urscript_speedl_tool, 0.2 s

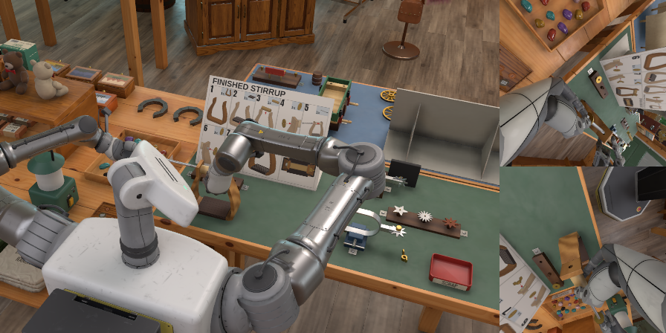R -76 1025 1235, -31 36 88, -11 91 -41, 7, tips 16 36 133, 17 69 135, 7 48 68, -11 47 60. L -248 1029 1297, 97 -2 -25, -10 -94 -32, 0, tips 17 -40 133, 18 -62 135, 7 -48 68, -11 -47 60. Base. Camera 1183, 2 63 78, 100 -3 0

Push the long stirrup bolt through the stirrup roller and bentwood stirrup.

speedl(in_tool([0.003, -0.001, -0.001, 0.00, 0.00, 0.00]), a=5) # right
rq_move(255) # right
set_thumb([0.000, 0.000, 0.000]) # right
set_index([0.000, 0.000, 0.000]) # right
set_middle([0.000, 0.000, 0.000]) # right
set_ring([0.000, 0.000, 0.000]) # right
speedl(in_tool([-0.010, 0.003, 0.008, 0.03, 0.04, 0.04]), a=5) # left
rq_move(255) # left
set_thumb([0.000, 0.000, 0.000]) # left
set_index([0.000, 0.000, 0.000]) # left
set_middle([0.000, 0.000, 0.000]) # left
set_ring([0.000, 0.000, 0.000]) # left
set_base([0.000, 0.000, 0.00])
